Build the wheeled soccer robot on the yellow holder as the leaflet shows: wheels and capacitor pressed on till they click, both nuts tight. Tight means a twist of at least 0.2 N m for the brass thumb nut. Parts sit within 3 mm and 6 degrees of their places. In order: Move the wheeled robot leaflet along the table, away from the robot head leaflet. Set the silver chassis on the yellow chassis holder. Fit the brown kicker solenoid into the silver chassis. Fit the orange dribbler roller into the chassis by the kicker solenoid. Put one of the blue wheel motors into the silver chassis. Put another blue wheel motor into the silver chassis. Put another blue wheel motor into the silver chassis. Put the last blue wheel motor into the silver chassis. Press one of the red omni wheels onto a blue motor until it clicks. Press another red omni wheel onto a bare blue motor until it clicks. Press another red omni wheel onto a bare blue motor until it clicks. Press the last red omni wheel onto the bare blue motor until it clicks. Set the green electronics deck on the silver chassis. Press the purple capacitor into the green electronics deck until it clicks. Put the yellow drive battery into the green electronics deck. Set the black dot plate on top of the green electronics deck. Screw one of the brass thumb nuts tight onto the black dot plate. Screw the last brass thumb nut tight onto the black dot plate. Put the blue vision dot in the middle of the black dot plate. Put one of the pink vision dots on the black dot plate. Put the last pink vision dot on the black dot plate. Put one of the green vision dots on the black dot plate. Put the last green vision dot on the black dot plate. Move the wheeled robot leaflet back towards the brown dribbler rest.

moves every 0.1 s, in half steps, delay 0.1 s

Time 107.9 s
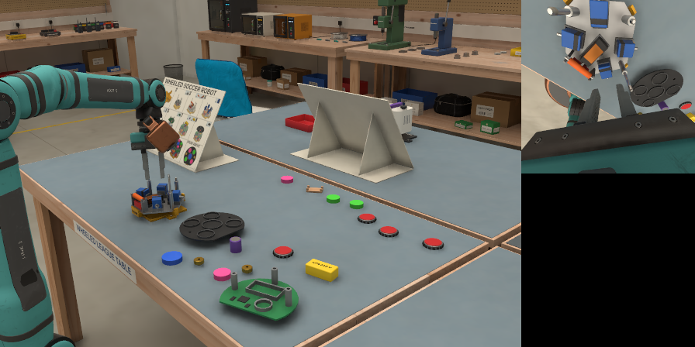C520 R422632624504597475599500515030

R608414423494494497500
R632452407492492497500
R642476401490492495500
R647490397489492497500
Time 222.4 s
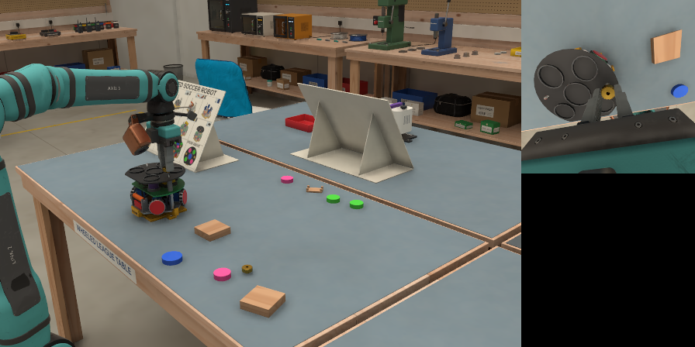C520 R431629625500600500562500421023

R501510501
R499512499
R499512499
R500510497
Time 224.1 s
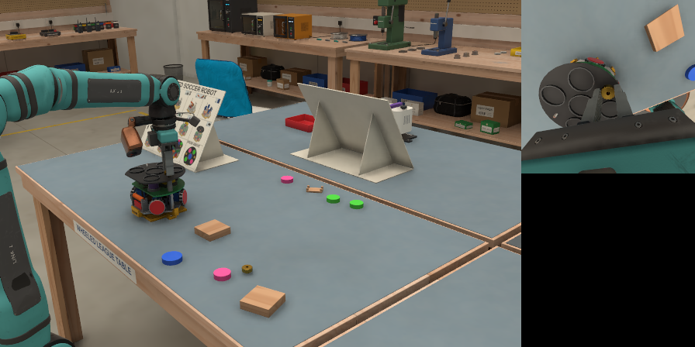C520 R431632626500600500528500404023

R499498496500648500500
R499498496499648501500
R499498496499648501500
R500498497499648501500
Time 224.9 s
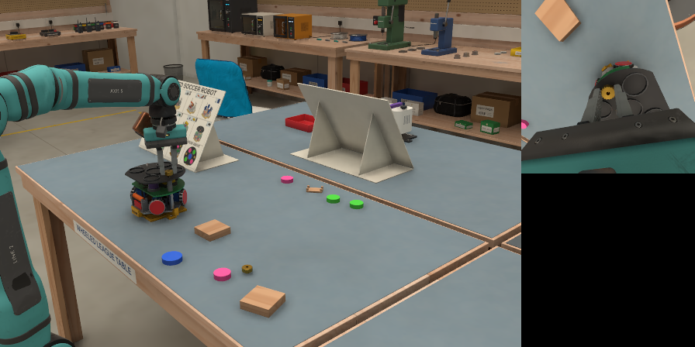C520 R431632626500600500402500481023

R500498497500648500500
R500498497500648500500
R500498497500648500500
R500498497500648500500
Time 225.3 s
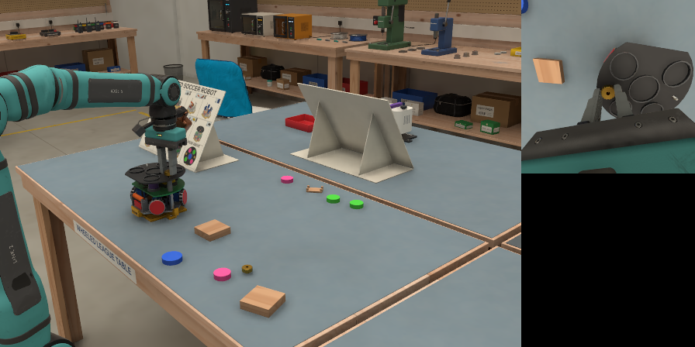C520 R431632626499600500420499560023

R500498497500648500500
R500498497500648500500
R500498497500646500500
R500498497500646500500
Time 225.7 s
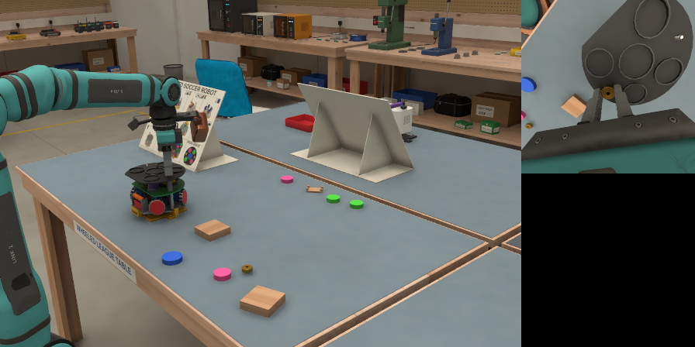C520 R431632626499600501490499600023

R500498497500646500500
R500498497500648500500
R500498497500648500500
R500498497499648501500
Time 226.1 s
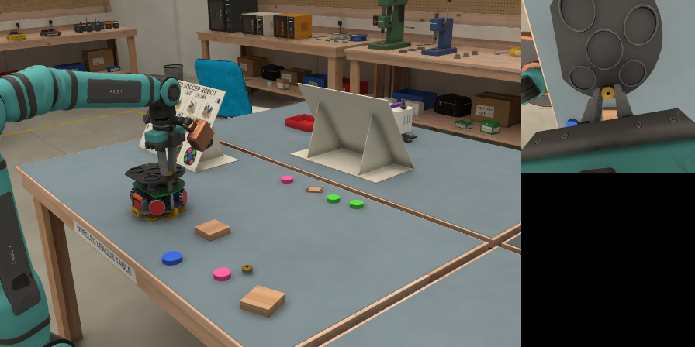C520 R431632626500600501567499574023

R500498497499646501500
R500498497499644501500
R500498497499614501500
R500498497499570501500
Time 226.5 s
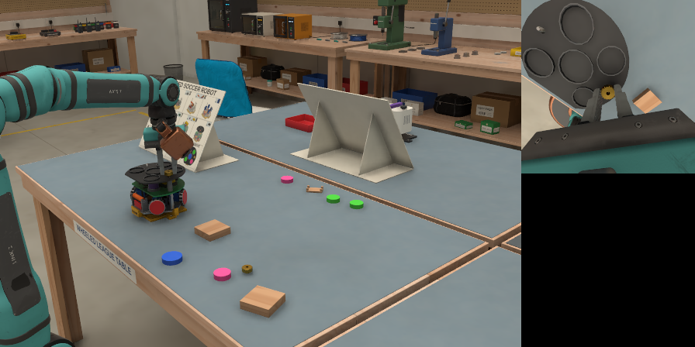C520 R431632626501600501600499501023

hold
hold
hold
hold
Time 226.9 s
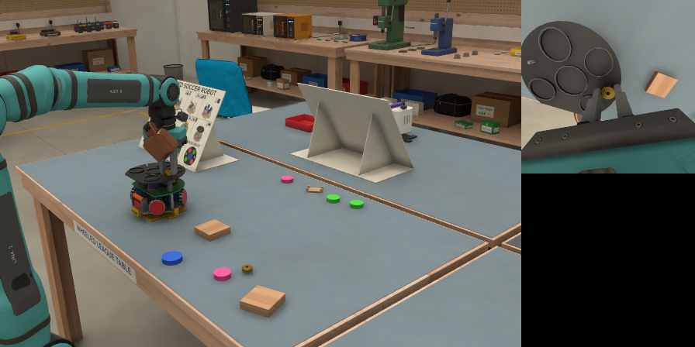C520 R431632626500600501596500471023

R500498497500496500510
R500498497500488500500
R500498497500450500500
R499498499500410500500
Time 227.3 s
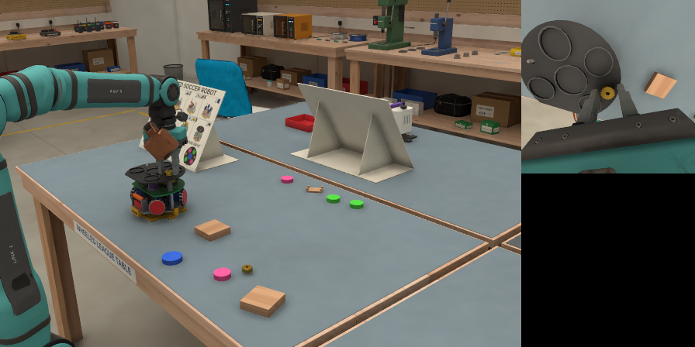C520 R431632626500600500596500474033

R497498497500376500500
R497498497500364500500
R497498497500360500500
R499498499500358500500
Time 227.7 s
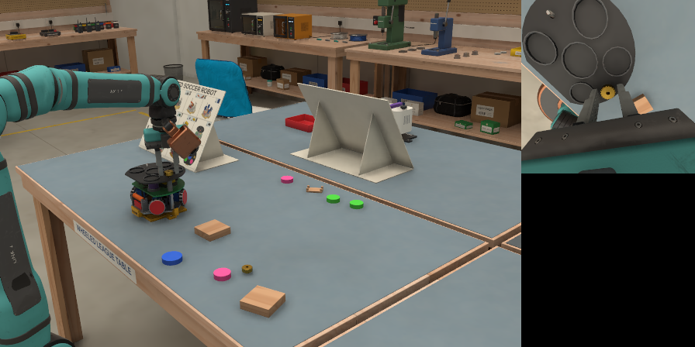C520 R431632626500600500592500539033

R500498497500358497500
R500498497500358497500
R500498497501358499500
R499496499500358500500
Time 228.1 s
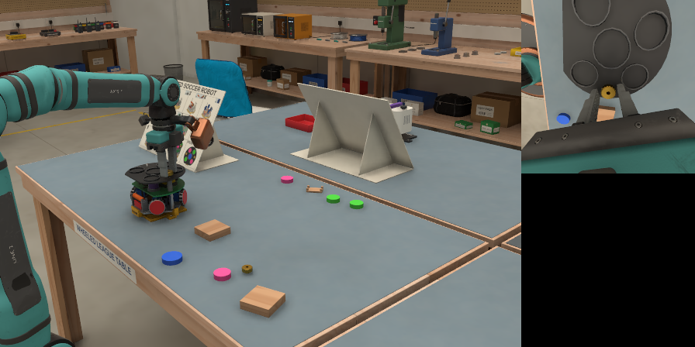C520 R431632626500600500536500593033

R499498499500358500500
R499498499499358499500
R500498497500358500500
R500498497500358500500
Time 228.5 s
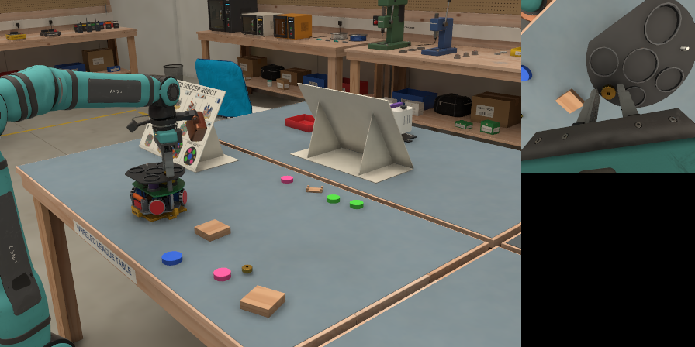C520 R431632626501600500458501591033

R500498497500358500500
R499498499500358500500
R499496499500358500500
R499496499500358500500
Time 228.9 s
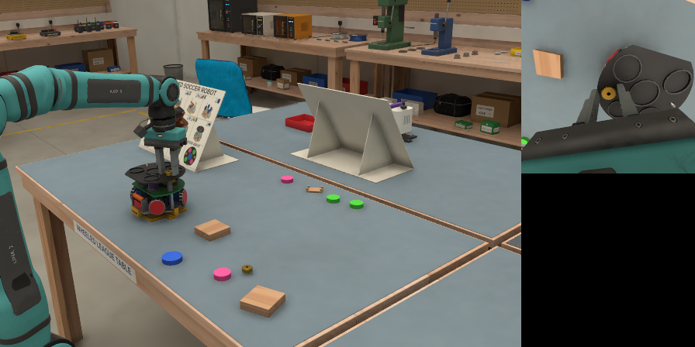C520 R431632626501600500405501532033

R499496499500358500500
R499498499500358500500
R500498497500358500500
R500498497499358499500
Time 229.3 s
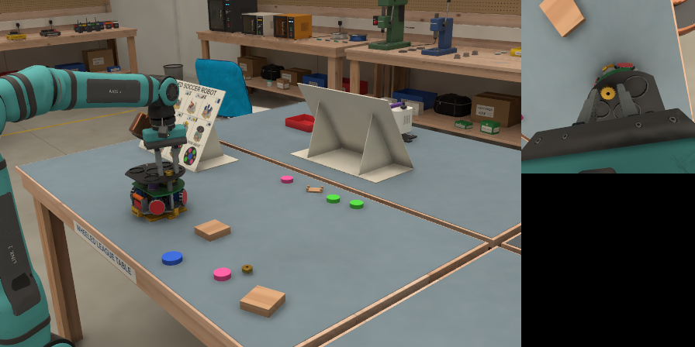C520 R431632626501600501411501454033

R500498497499358499500
R499498499499358499500
R499498499497358500500
R499498499497360500500
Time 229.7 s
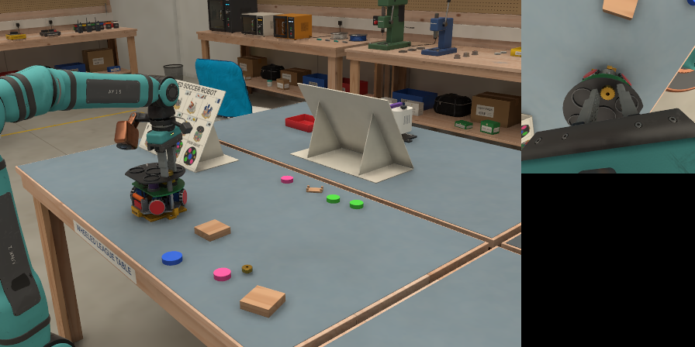C520 R431632626501600501472501404033

R499498499499360499500
R499498499500358500500
R499498499500378500467
hold
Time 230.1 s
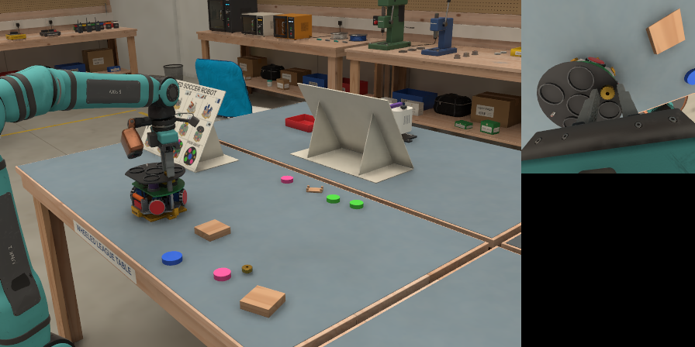C520 R431632626501600501550501413033

R500498500499486499500
R500498497499554499500
R500498497500602500500
R500498497500630500500
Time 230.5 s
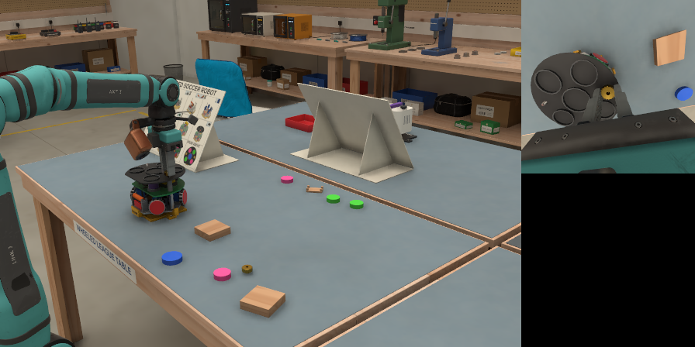C520 R431632626501600501555500416022

R500498497501640501500
R500498497501642501500
R500498497501644501500
R500498497503644500500
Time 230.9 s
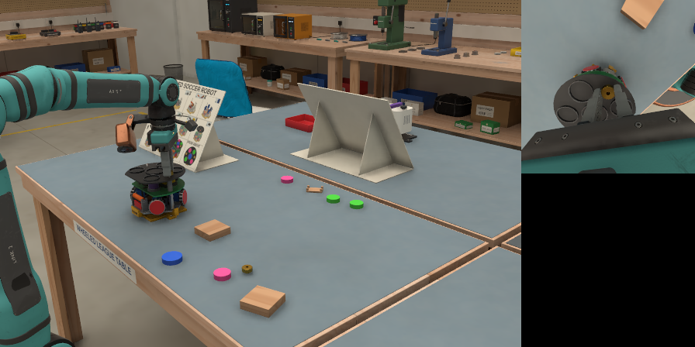C520 R431632626501600501480501402022

R500498497501644499500
R500498497501642499500
R500498497503642500500
R500498497503642500500
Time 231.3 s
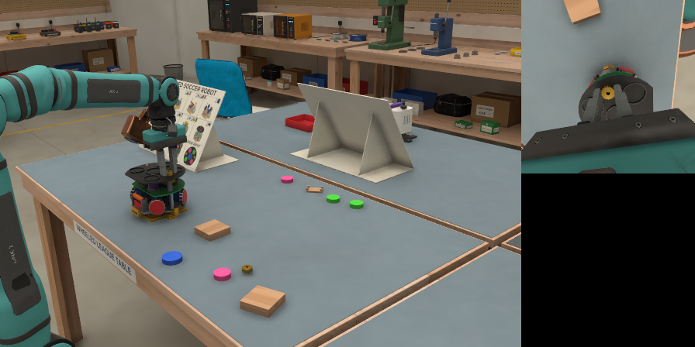C520 R431632626501600500416501446022

R500498497503644500500
R500498497500644500500
R500498497500644500500
R500498497500644500500
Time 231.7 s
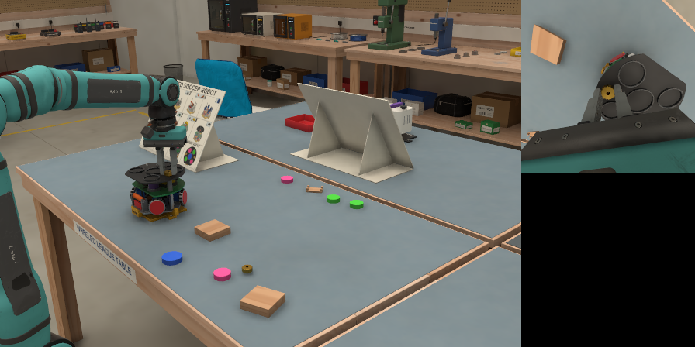C520 R431632626501600500403500524022

R500498497501642499500
R500498497501642499500
R500498497501642499500
R500498497500642500500
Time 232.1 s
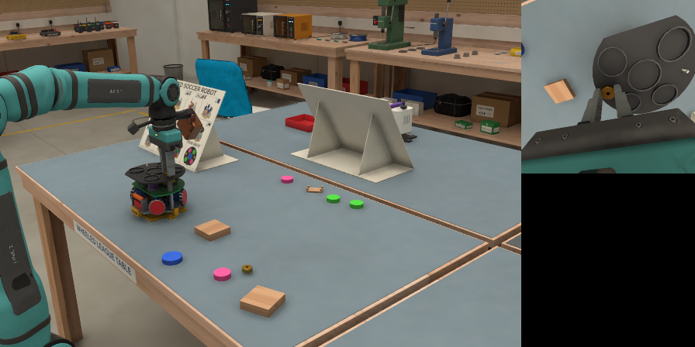C520 R431632626500600500450500587022

R500498497500642500500
R500498497500642500500
R500498497500642500500
R500498497500642500500
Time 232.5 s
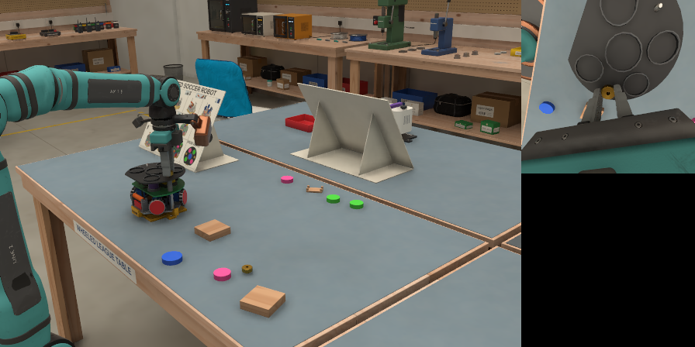C520 R431632626500600500528500596022

R500498497500642500500
R500498497500642500500
R500498497500642500500
R500498497500642500500
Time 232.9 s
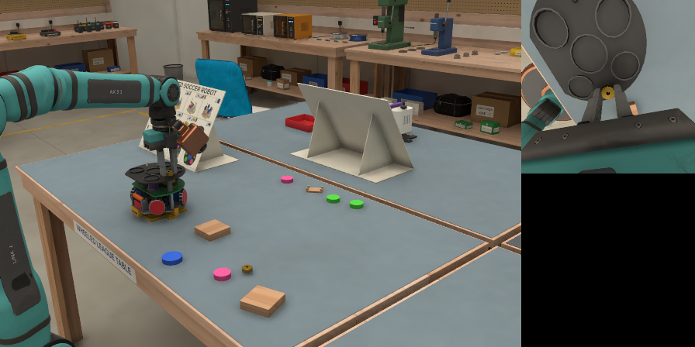C520 R431632626500600501589500546022

R500498497501638501500
R500498497501606501500
hold
R500498497500524500500
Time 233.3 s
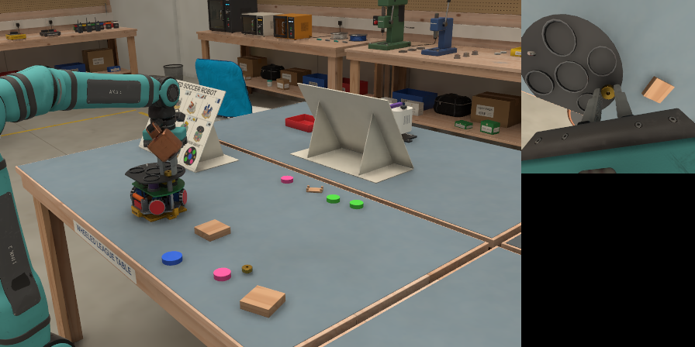C520 R431632626500600501597500477022

hold
hold
hold
R500498497500498500511
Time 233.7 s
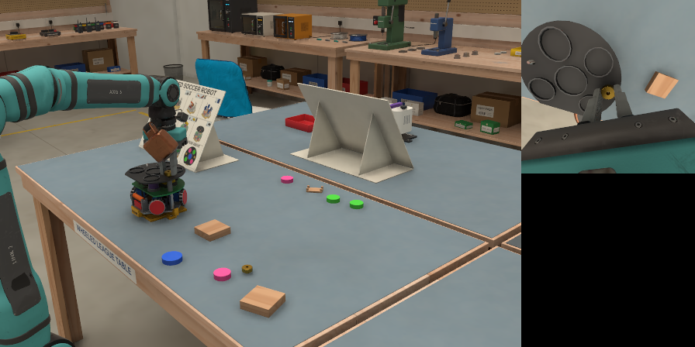C520 R431633626500600501596500471022

R500498497500488500500
R500498497500452500500
R499498499499410499500
R499498499500378497500
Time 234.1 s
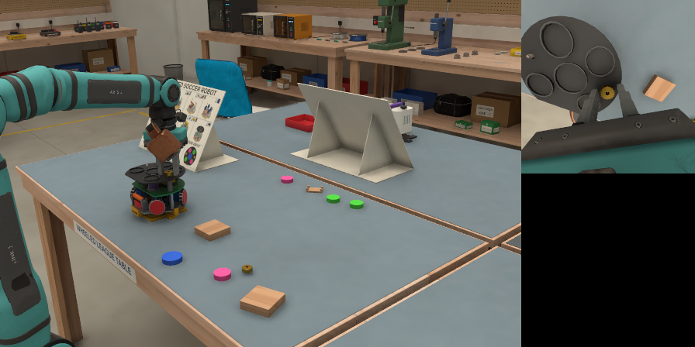C520 R431633626500600501599500484033

R499498499500362497500
R499498499500358497500
R499496499500358497500
R499498499501358499500
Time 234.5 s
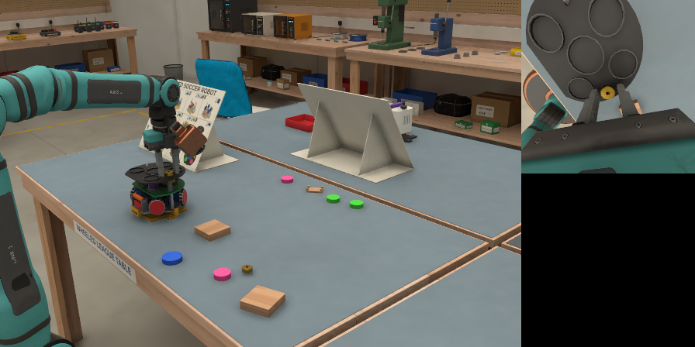C520 R431633626500600501582499557033

R499498499501358499500
R500498497501358499500
R499498499500360497500
R499496499500360497500
